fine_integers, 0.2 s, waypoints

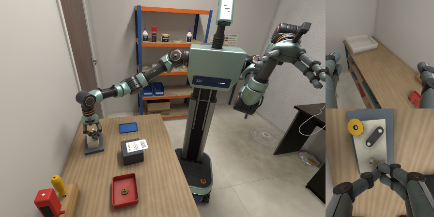R 487 -630 104, 0 0 -100, -53 85 0, 0, tips 0 -7 145, 12 6 145, -12 7 145. L 635 117 606, 92 -24 -31, -21 -97 12, 126, tips 0 75 145, 12 -74 147, -12 -74 147. Base. Camera 1101 -140 724, -84 -14 -52, -19 98 5
48674,-63033,10374,-8613,30176,5,0,0,-694,14452,1151,592,14524,-1152,665,14522,63530,11687,60625,23687,-1566,16980,12610,0,7514,14544,1152,-7409,14653,-1152,-7409,14653,0,0,0

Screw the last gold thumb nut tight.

48740,-62954,10321,-11970,29013,34,57,0,-766,14442,1151,488,14428,-1151,653,14525,63480,11685,60644,23677,-1558,16978,12610,0,7516,14544,1152,-7410,14652,-1152,-7410,14652,7,-6,4
